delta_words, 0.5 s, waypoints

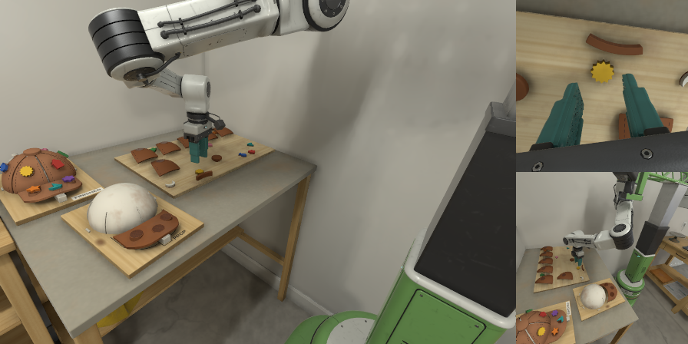R -169 377 794, 1 100 0, -35 0 -94, 42. Base. Camera 1304, 4 47 88, 100 -8 0

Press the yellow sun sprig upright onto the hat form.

R down 35 near 1 cw 1 B500500500
